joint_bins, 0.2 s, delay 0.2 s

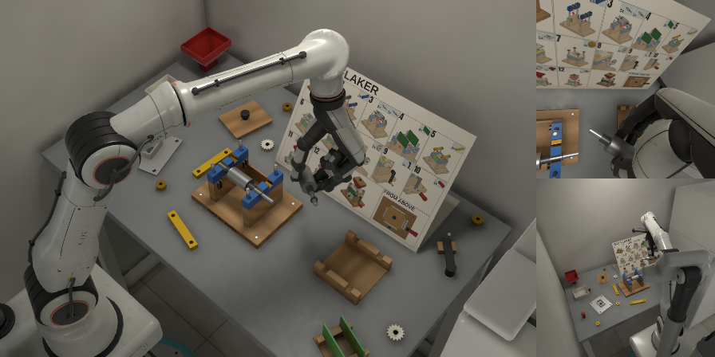R joints 20 20 72 -47 108 -18, 546 -211 1067, -54 19 -82, 60 -60 -54, 26, tips 21 42 176, 34 89 178, 9 90 177, -14 60 80, -31 59 72. Torso joints 418. Base. Camera -110 -724 2101, 45 43 -78, 67 -74 -2

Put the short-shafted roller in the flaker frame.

115 134 123 126 147 105 20 128 128 128 128 128 128 128 128 128 128 128 128 128 128 128 128 128 128 128
